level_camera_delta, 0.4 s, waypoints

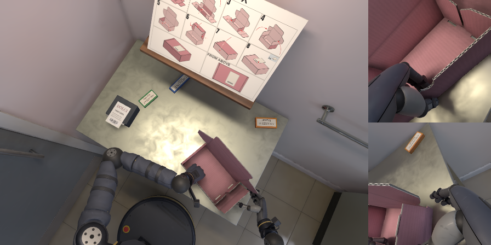R 271 1138 -82, -76 39 51, 65 48 59, 96, tips 16 -9 123, 21 106 124, 4 106 126, -13 107 122, -28 104 102. L 51 1213 -10, -17 98 -11, -83 -21 -52, 0, tips 16 -38 125, 21 -51 125, 5 -51 123, -13 -47 121, -28 -51 110. Base. Camera 1231, 0 98 22, 100 0 0

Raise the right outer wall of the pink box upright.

R491505513497499509500t501501500i500500499m500500500r500500500l500500500 L497511497499501503500t502475490i499511496m500501499r500502499l500500500 B500500500
